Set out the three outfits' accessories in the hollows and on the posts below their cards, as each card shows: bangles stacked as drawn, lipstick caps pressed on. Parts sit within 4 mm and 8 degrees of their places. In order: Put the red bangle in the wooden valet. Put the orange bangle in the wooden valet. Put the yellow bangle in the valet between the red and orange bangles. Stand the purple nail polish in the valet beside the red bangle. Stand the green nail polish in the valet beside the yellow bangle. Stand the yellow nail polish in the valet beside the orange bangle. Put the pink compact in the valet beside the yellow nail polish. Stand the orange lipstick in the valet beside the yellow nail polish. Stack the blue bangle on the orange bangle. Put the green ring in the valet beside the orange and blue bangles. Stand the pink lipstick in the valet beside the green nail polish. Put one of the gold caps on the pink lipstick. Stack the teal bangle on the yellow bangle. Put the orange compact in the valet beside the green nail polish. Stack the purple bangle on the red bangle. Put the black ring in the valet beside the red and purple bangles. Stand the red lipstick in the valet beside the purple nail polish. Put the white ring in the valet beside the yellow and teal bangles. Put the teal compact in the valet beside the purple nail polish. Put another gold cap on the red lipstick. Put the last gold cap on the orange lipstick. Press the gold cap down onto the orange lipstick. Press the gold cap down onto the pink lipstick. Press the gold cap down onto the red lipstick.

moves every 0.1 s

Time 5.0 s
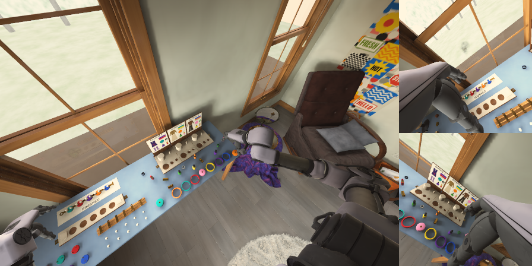C554 R544658341500600500440500580096t515488623i526605624m505606625r484606622l460602603e630612279 L352663254500600500560500420096t515512623i526395624m505394625r484394622l460398603e423641183

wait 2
Rr501490501l500498501
Rr504458494l505476507
Rr505437467l511447495
Rr503451447l512441467
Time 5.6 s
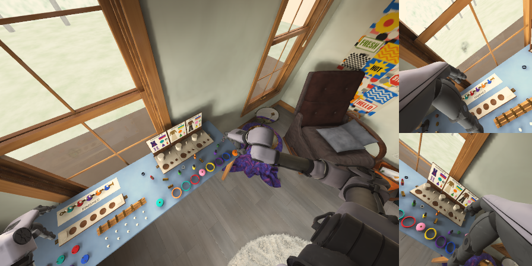C554 R544658341500600500440500580096t515488623i526605624m505606625r488560612l467572609e630612279 L352663254500600500560500420096t515512623i526395624m505394625r484394622l460398603e423641183

Rr501480455l507464454
Rr500498478l501491467
Rr500500493l499502486
Rr500500498l500501494
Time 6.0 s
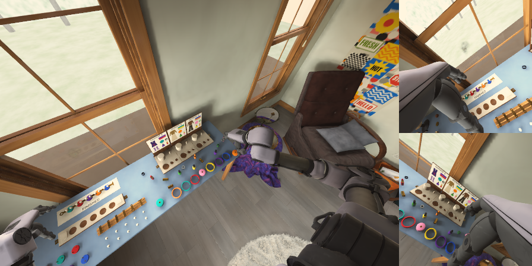C554 R544658341500600500440500580096t515488623i526605624m505606625r489540567l473538563e630612279 L352663254500600500560500420096t515512623i526395624m505394625r484394622l460398603e423641183

B500500503
B500498509
B500497519
B500495529
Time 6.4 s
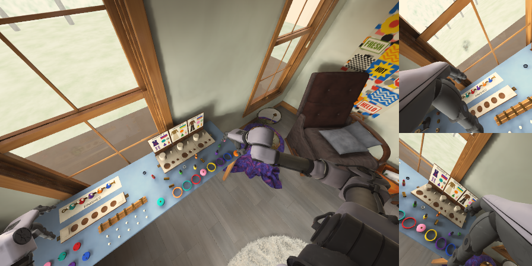C554 R543658342500600500440500580096t515488623i526605624m505606625r489540566l473538560e629612281 L351663252500600500560500420096t515512623i526395624m505394625r484394622l460398603e423641182

B500494538
B501492547
B501491555
B501490563
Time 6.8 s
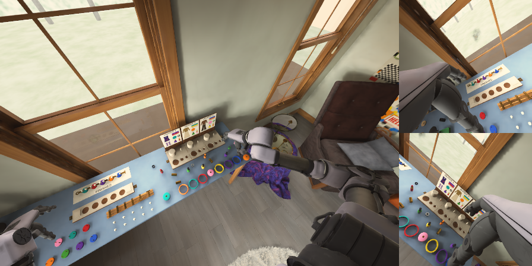C554 R546656342500600500442500581096t515488623i526605624m505606625r489540566l473538560e629610281 L352661258500600500558500419096t515512623i526395624m505394625r484394622l460398603e423639184

B501489568
B501488574
B501487580
B501487581
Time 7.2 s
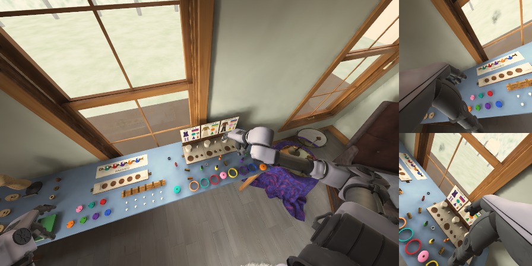C554 R539656342500600500438500579096t515488623i526605624m505606625r489540566l473538560e626610282 L349661250500600500562500421096t515512623i526395624m505394625r484394622l460398603e421638181

B501486585
B501486586
B501486586
B501487583
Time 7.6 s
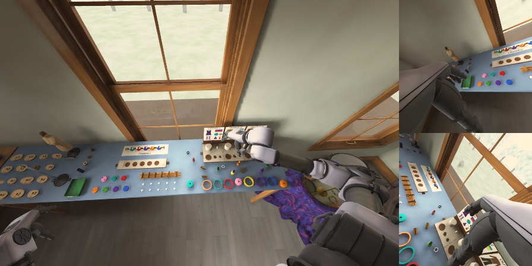C554 R538657343500600500440500580096t515488623i526605624m505606625r489540566l473538560e624611282 L346662253500600500560500420096t515512623i526395624m505394625r484394622l460398603e418639183

B501487582
B501488578
B501488573
B501489568
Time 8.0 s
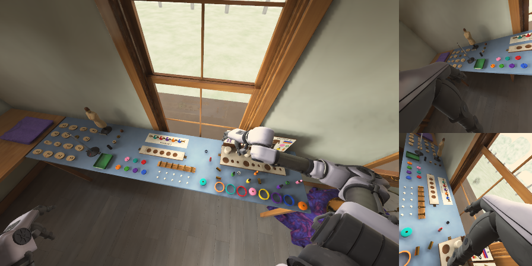C554 R540657343500600500439500579096t515488623i526605624m505606625r489540566l473538560e627611283 L350662252500600500561500421096t515512623i526395624m505394625r484394622l460398603e423640182

B501490559
B501492551
B501493544
B500494535
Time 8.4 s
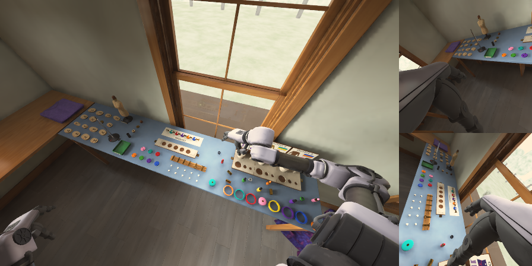C554 R538655343500600500440500580096t515488623i526605624m505606625r489540566l473538560e624609281 L346660255500600500560500420096t515512623i526395624m505394625r484394622l460398603e417638184

B500496526
B500497516
hold
hold
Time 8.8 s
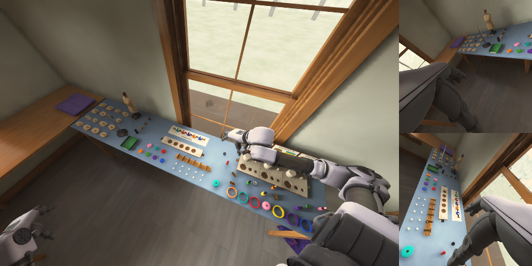C554 R539655342500600500441500581096t515488623i526605624m505606625r489540566l473538560e625609280 L347660257500600500559500419096t515512623i526395624m505394625r484394622l460398603e417638185

hold
hold
hold
R501505500500504500500t500502501i500498501m500498500 L507497493
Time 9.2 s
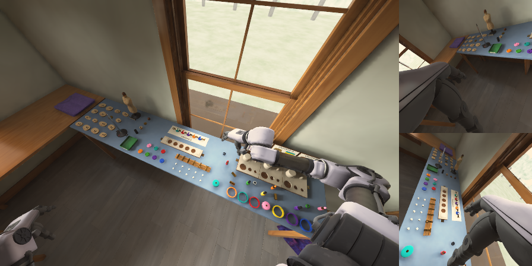C554 R540655342500600500441500581096t515488623i526605624m505606625r489540566l473538560e625609280 L347660257500600500559500419096t515512623i526395624m505394625r484394622l460398603e417638185

R503511500500510500500t500505501i499495501m500494500 L515495485
R507517504500515500500t500508501i499492501m500491500 L524498473
R511519510500518500500t500507501m500495500 L532502468
R512520514500520500500t500503500m500499500 L537506464
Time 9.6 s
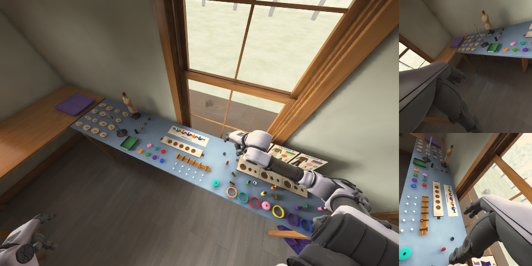C554 R542661344499600500457500590087t515496624i525597626m505598625r489540566l473538560e617625272 L356659248499600500559500419096t515512623i526395624m505394625r484394622l460398603e420640171

R511520514500521499500t500505501i500499500m500498500r500500499l500500499 L538508462
R509519510500521499500t500501500m500498500r500500499l500500499 L537510463
R507518503501520499500t500502500m500499500 L533511466
R503518494501520499500t500505500i500497500m500498500r500500499 L527513473
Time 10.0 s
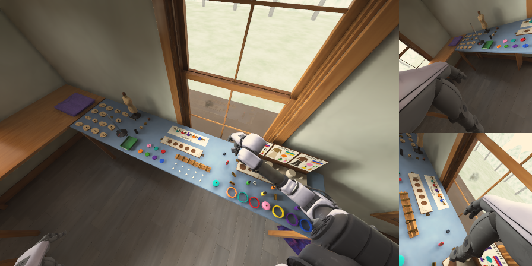C554 R546669348499600500485500599083t515499625i525596626m505597625r489540565l473538559e604639265 L371663233499600500559500419096t515512623i526395624m505394625r484394622l460398603e424636144

R498518485500520499500t499500500i500501500m500499500r500500501l500500501 L518512482
R494517477500520500500t500498500i500500499r500500501 L509508492
R492518470501521500500
R490520465501521499500
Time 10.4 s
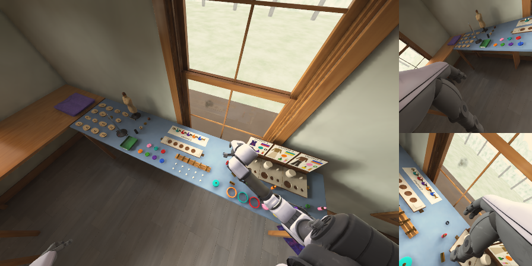C554 R544676340499600500514500599082t515498625i525595625m505596625r489540566l473538560e586651250 L376666228500600500559500419096t515512623i526395624m505394625r484394622l460398603e426633136

R490521464500520499500i500500501 L499500499
R492519472500517499500i500500501
R498516481500513500500
R508514485500509500500
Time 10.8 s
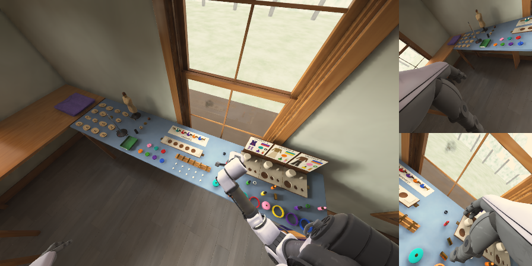C554 R541684328500600500538500593083t515498625i525596626m505596625r489540566l473538560e570655235 L376666228500600500559500419096t515512623i526395624m505394625r484394622l460398603e425633135

R519513483
R530516478500503500500
R537519474500503500500
R542521470499504500500
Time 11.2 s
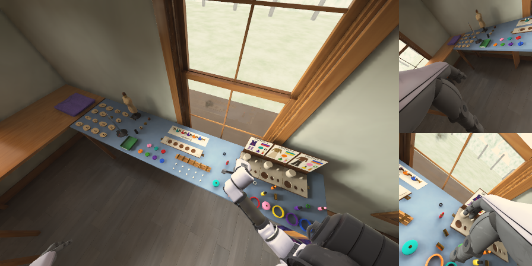C554 R552691319500600500544500590082t515498625i525595626m505596625r489540566l473538560e582651225 L376666228500600500559500419096t515512623i526395624m505394625r484394622l460398603e425632135

R542521470500504500500
R542521470500504500500
R542522470500504500500
R541522471500505500500
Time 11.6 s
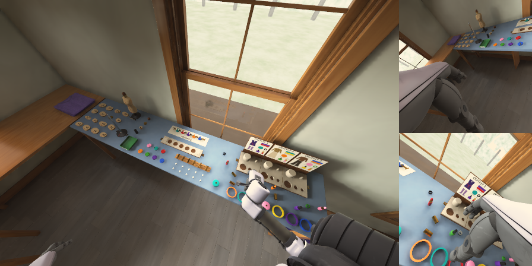C554 R570700306500600500549500587082t515498625i525595626m505596625r489540566l473538560e602640216 L376666228500600500559500419096t515512623i526395624m505394625r484394622l460398603e425632135

R541522471500505500500
R542523470500504500500
R540524471500503500500
R532523476500503500500
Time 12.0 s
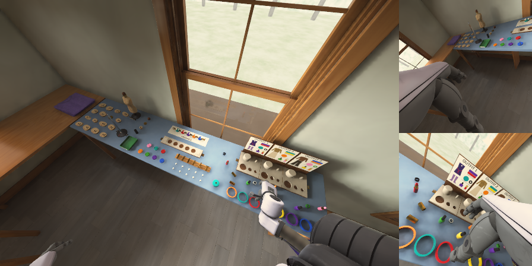C554 R587709294500600500554500584082t515498625i525595626m505596625r489540566l473538560e615628211 L376666228500600500559500419096t515512623i526395624m505394625r484394622l460398603e425632135

R522519483
R512511492500501500500
hold
hold
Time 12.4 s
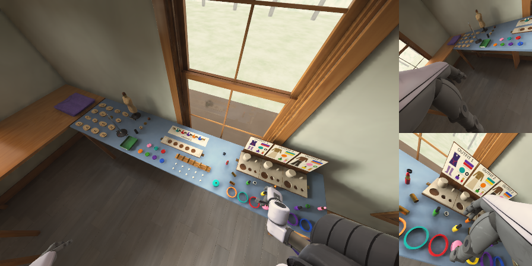C554 R593714290500600500556500583082t515498625i525595626m505596625r489540566l473538560e617625209 L376666228500600500559500419096t515512623i526395624m505394625r484394622l460398603e425632135

hold
hold
hold
R500503500e499504500 L500503500e500504500
R500509500e499510500 L500509500e500510500
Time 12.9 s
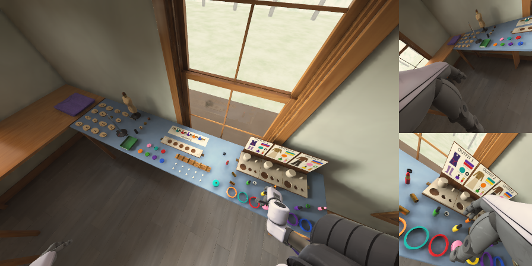C554 R599717290500600500556500583082t515498625i525595626m505596625r489540566l473538560e623627209 L381669228500600500559500419096t515512623i526395624m505394625r484394622l460398603e431635136

R500516500e499518500 L500517500e500517500
R500522500e499523500 L500522500e501522501
R500527500e497526500 L500527500e503526502
R500527500e497525500 L500526500e503525502
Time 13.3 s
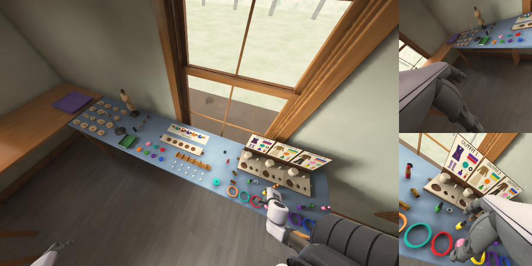C554 R597721294500600500555500584082t515498625i525595626m505596625r489540566l473538560e621631214 L380673230500600500560500420096t515512623i526395624m505394625r484394622l460398603e431639139

R500523500e499523500 L500523500e501522501
R500521500e500522500 L500521500e500521500
R500521500e500522500 L500522500e500522500
R500521500e500522500 L500521500e500521500
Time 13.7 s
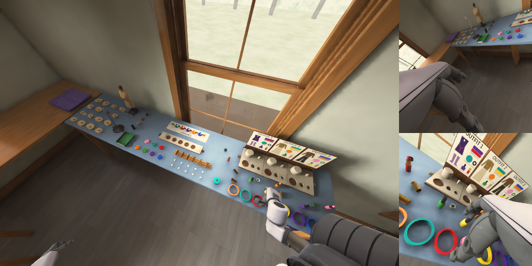C554 R594718290500600500555500583082t515498625i525595626m505596625r489540566l473538560e618627210 L377670227500600500559500419096t515512623i526395624m505394625r484394622l460398603e429635136

R500521500e500521500 L500521500e500521500
R500520500e500521500 L500520500e499520500
R500521500e500521500 L500521500e500521500
R500520500e500521500 L500520500e500521500
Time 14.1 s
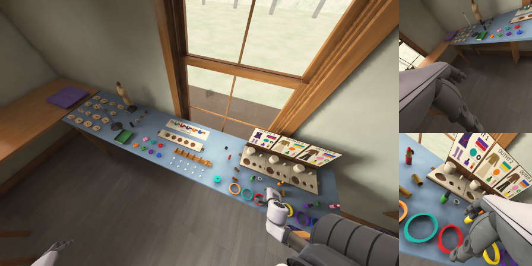C554 R593720291500600500555500584082t515498625i525595626m505596625r489540566l473538560e618628211 L377672228500600500560500420096t515512623i526395624m505394625r484394622l460398603e428636136

R500519500e500520500 L500519500e500520500
R500520500e500520500 L500520500e499520500
R500517500e502519500 L500517500e497518499
R500511500e504514500 L500511500e495513498
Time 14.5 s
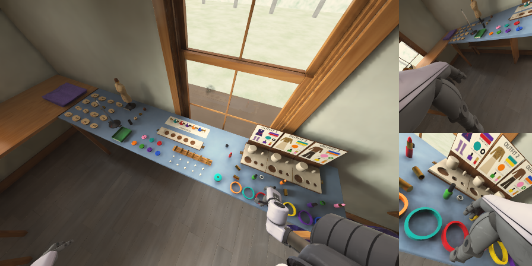C554 R597717292500600500555500583082t515498625i525595626m505596625r489540566l473538560e621627211 L380669228500600500559500420096t515512623i526395624m505394625r484394622l460398603e431635137

hold
L500500500
R500501500
hold
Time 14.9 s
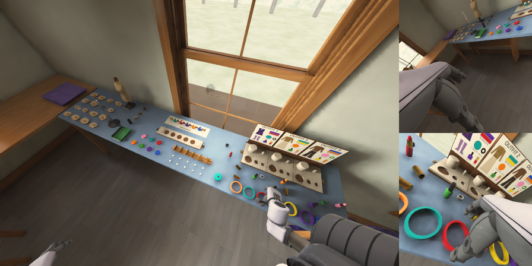C554 R598715288500600500555500583082t515498625i525595626m505596625r489540566l473538560e623626208 L381667226500600500559500419096t515512623i526395624m505394625r484394622l460398603e430634134

L500501500
R500504500
R500514500
R499522499t500501500i500499500m500498500
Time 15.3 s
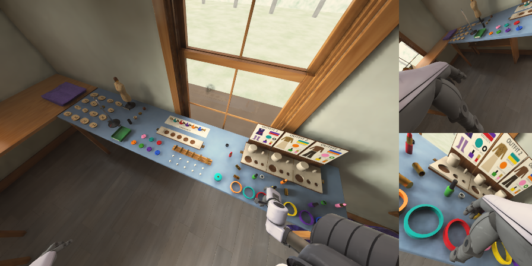C554 R598719288500600500555500583082t515498625i525595626m505596625r489540566l473538560e621627208 L381667226500600500559500419096t515512623i526395624m505394625r484394622l460398603e431634134

R499518499t500504500i500496500m500495500
R500511500499501499500m500495500
Rt500503500i500497500m500495500
R500501500500500500500t500503500i500497500m500495500
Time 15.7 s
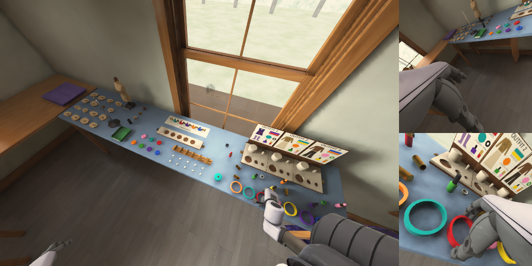C554 R597723288501600499556500583073t515502625i525591626m505590625r489540566l473538560e618631208 L381667226500600500559500419096t515512623i526395624m505394625r484394622l460398603e431634134

Rt500503500i500497500m500495500
Rt500503500i500497500m500495500
Rt500498500i500496500m500499500
hold
Ri500496500m500501500
Rt500499500i500496500
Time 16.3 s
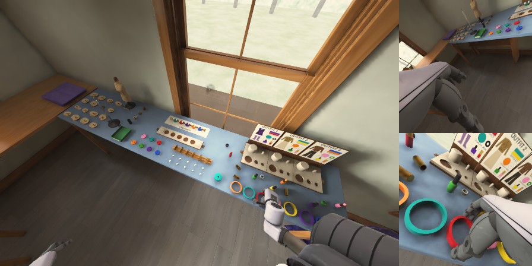C554 R597723288500600500556500583069t515502625i524586626m505587625r489540566l473538560e618630208 L381667226500600500559500419096t515512623i526395624m505394625r484394622l460398603e431634134

hold
Rt500501500i500501500m500499500
Rt500506501i500499500m500497500r500500499l500500499
Rt500511500i500496499m500495499r500500497l500500497
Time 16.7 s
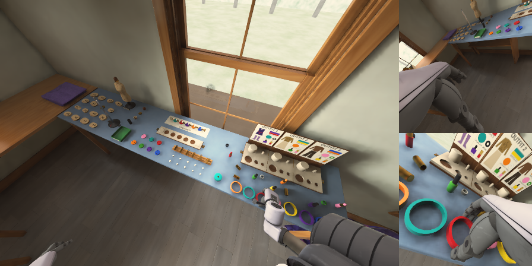C554 R597723288500600500556500583068t515502625i524585626m505586625r489540566l473538560e618630208 L381667226500600500559500419096t515512623i526395624m505394625r484394622l460398603e431634134

R500496501t500511500m500495499
R500486503500501500500t500510500i500494500m500495499r500500497l500500497
R501474508500503500500t501511500i499493500m500494499r500500497l500500498
R501466519500507500500r500500497l500500498
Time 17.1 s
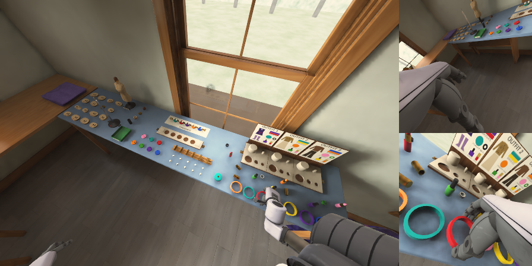C554 R598718289500600500557500582066t515504625i524584625m505585625r489540562l473538556e621628209 L381667226500600500559500419096t515512623i526395624m505394625r484394622l460398603e431634134

R501465531500510500500m500494500r500500497l500500498
R501471543500513500500
R501478550500514499500r500501497l500501498
R501485555500515499500
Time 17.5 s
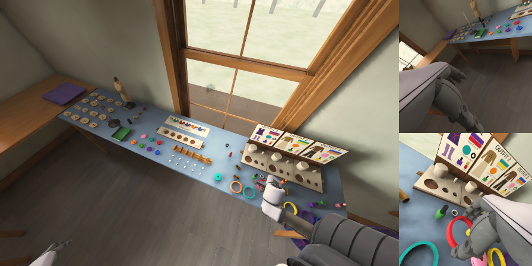C554 R598705305500600500570500571065t515504625i524584625m505585625r489540558l473538554e627628226 L381667226500600500559500419096t515512623i526395624m505394625r484394622l460398603e431634134

R502492556500516500500
R502496558500517500500r500501499l500501498
R502498558500516499500
R502499558500516499500
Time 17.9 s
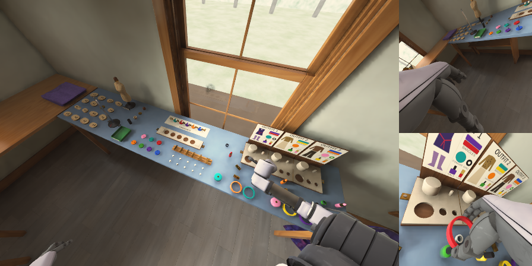C554 R599703329500600500585500553065t515504625i524584625m505585625r488542557l472539551e620636248 L381667226500600500559500419096t515512623i526395624m505394625r484394622l460398603e431634134

R502500557500516500500r500501499l500501499
R502501556500516500500
R501502556501515499500
R501504557501514499500
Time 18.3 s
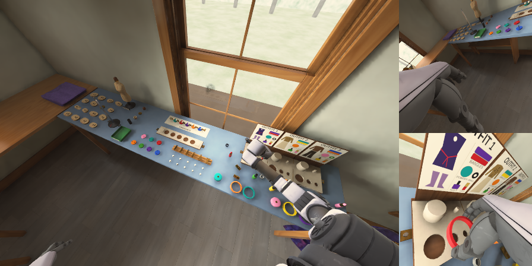C554 R600703353499600499595501532065t515504625i524584625m505585625r488543556l472540550e603642268 L381667226500600500559500419096t515512623i526395624m505394625r484394622l460398603e431634134

R501505553501512499500
R501507542500509499500
R501508530500506499500
R500507514
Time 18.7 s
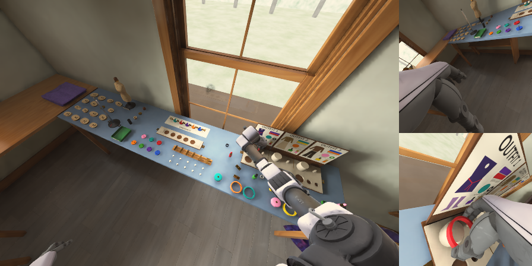C554 R600706371499600499598501518065t515504625i524584625m505585625r488543556l472540550e585640286 L381667226500600500559500419096t515512623i526395624m505394625r484394622l460398603e431634134

hold
R500502499
R500500500501500500500
hold
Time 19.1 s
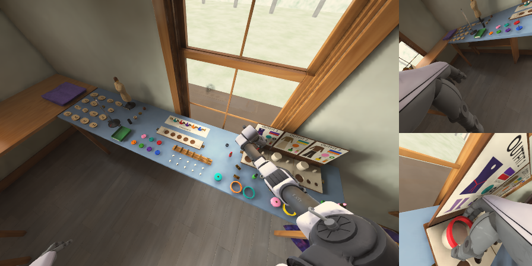C554 R600706372500600500598500518065t515504625i524584625m505585625r488543556l472540550e583640287 L381667226500600500559500419096t515512623i526395624m505394625r484394622l460398603e431634134

R500500500
R500501500
R500503500499500500500
R501506500
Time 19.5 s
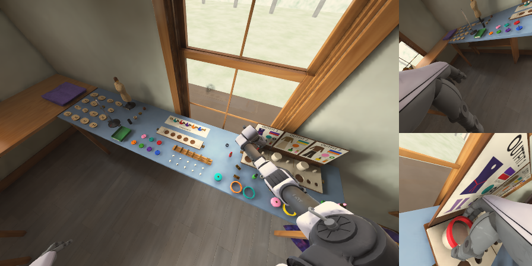C554 R601707372500600500598500518065t515504625i524584625m505585625r488543556l472540550e583640287 L381667226500600500559500419096t515512623i526395624m505394625r484394622l460398603e431634134

R501514500
R500521500
R500524500
R500522501
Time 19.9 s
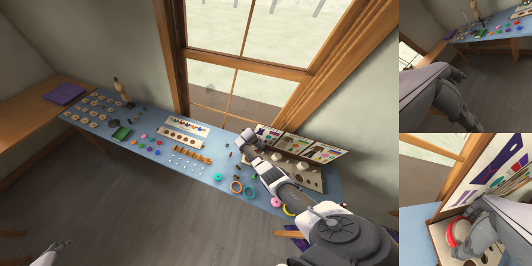C554 R601714372500600499598500518065t515504625i524584625m505585625r488543556l472540550e578639290 L381667226500600500559500419096t515512623i526395624m505394625r484394622l460398603e431634134

R500516500
R500510499
R500504499
hold
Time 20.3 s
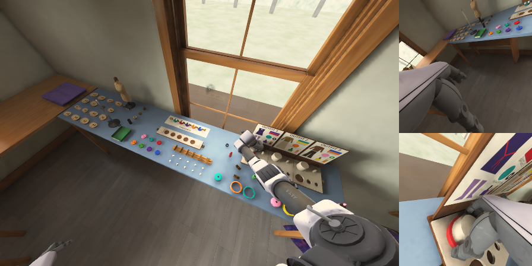C554 R601719372500600499598500518065t515504625i524584625m505585625r488543556l472540550e574638292 L381667226500600500559500419096t515512623i526395624m505394625r484394622l460398603e431634134

hold
hold
R500501500t500507500i500496500m500496499
Rt500502500i500499500m500499500
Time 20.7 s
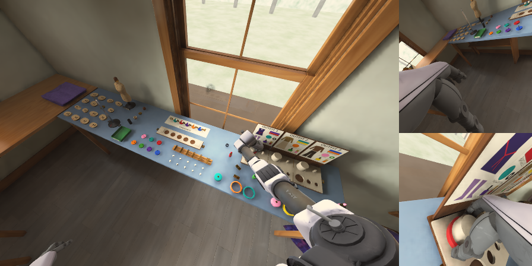C554 R601719372500600499598500518066t515503625i524584625m505585625r488543556l472540550e574638292 L381667226500600500559500419096t515512623i526395624m505394625r484394622l460398603e431634134

Rt500499500i500501500m500501500
hold
R500499500i500501500m500501500
R500496500
R499487499t500498500i500503500m500503500
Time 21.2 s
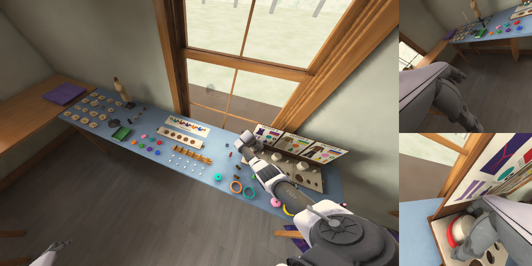C554 R601719372500600499598500518069t515502624i524585625m505586625r488543556l472540550e575638292 L381667226500600500559500419096t515512623i526395624m505394625r484394622l460398603e431634134

R498477496t500494500i501507500m500507500r500499502l500499502
R494471489500498500500t500494500i501510500m500509500r500499505l501498505
R489471481500497500500t500497500i501507500r500499506l501498507
R482476470499496500500m500503500r500499506
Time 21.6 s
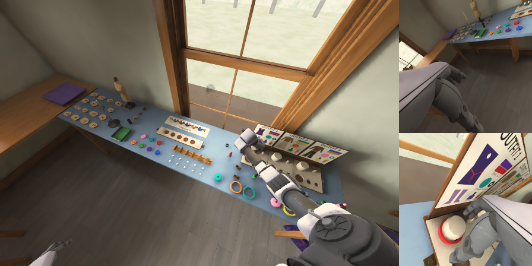C554 R597706366500600500598500520085t515496624i525595625m505596625r488541561l473538556e585642283 L381667226500600500559500419096t515512623i526395624m505394625r484394622l460398603e431634134

R477484462499495500500t500502500r500499505l500500504
R473492455500495500500l500500502
R472500452500495501500r500499502
R471506451499494501500
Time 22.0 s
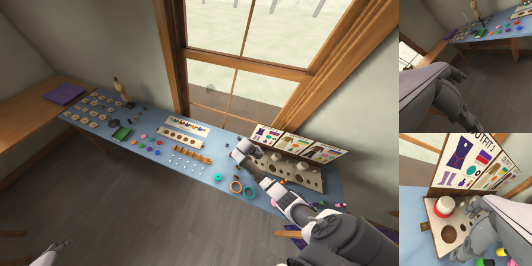C554 R586703348500600500596500528083t515498624i525596625m505596625r489540566l473538559e592647267 L381667226500600500559500419096t515512623i526395624m505394625r484394622l460398603e431634134

R471509452499494500500
R471511453500494500500
R471512452500494500500
R471513452500494500500
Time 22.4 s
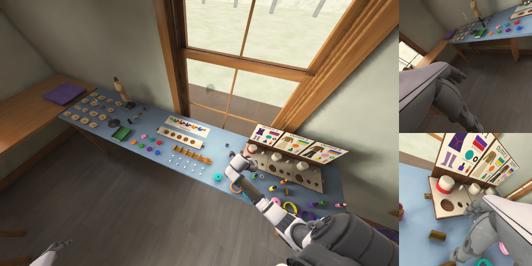C554 R575708328501600500593499536083t515498624i525596625m505596625r489540566l473538559e588653248 L381667226500600500559500419096t515512623i526395624m505394625r484394622l460398603e431634134

R472514454500495501500
R472514454500495501500
R473515455500495500500
R478515464499496500500
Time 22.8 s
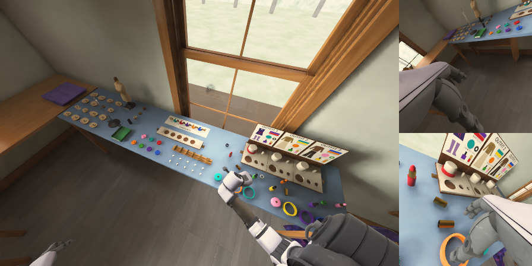C554 R564713312500600500591499542083t515498624i525596625m505596625r489540566l473538559e577655228 L381667226500600500559500419096t515512623i526395624m505394625r484394622l460398603e431634134

R484514474
R492509487500499500500
hold
R500500500
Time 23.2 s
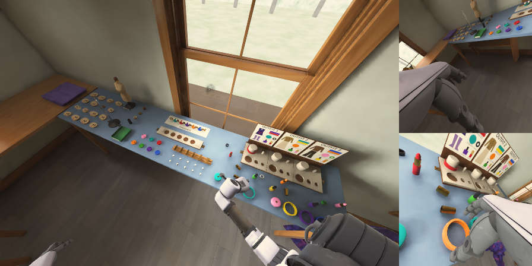C554 R560717304501600500590499544083t515498624i525596625m505596625r489540566l473538559e573654221 L381667226500600500559500419096t515512623i526395624m505394625r484394622l460398603e431634134

hold
R500501500
R501509501500500501500
R501517502t500501500i500498500m500498500
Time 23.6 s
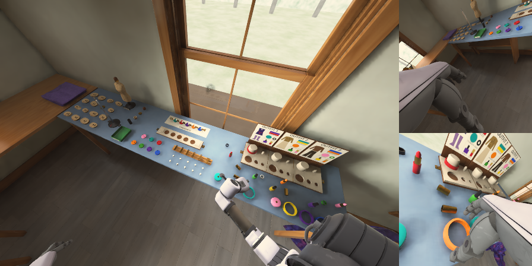C554 R560719305500600500590500544083t515498624i525596625m505596625r489540566l473538559e573655221 L381667226500600500559500419096t515512623i526395624m505394625r484394622l460398603e431634134

R500516501t500505500i500495500m500495500
R499510500
Rt500504500i500495500m500495500
R501501500t500504500i500495500m500495500
